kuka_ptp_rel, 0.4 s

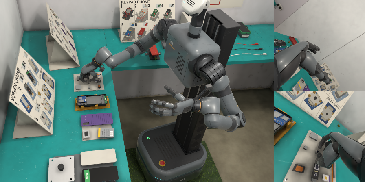R joints 11 38 -23 116 12 -89 58, 547 -264 17, -5 2 -100, 92 -39 -6, 4, tips 17 32 107, 25 61 109, 6 44 75, -13 41 67. L joints -28 26 49 139 -82 44 -122, 393 318 381, 60 -79 10, -80 -60 -1, 96, tips 17 13 122, 29 -106 123, 6 -107 125, -18 -107 121. Torso joints 594. Base. Camera 854 1019 1164, -33 -66 -68, -92 39 7

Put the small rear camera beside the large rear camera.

R: PTP_REL {A1 -0.28, A2 0.02, A3 -0.07, A4 -0.10, A5 -0.17, A6 0.54, A7 -0.02}
R: GRIP(1.9)
R: SET_thumb({thumb_x 0.0, thumb_y 2.1, thumb_z 0.0})
R: SET_index({index_x -0.2, index_y -2.9, index_z 0.1})
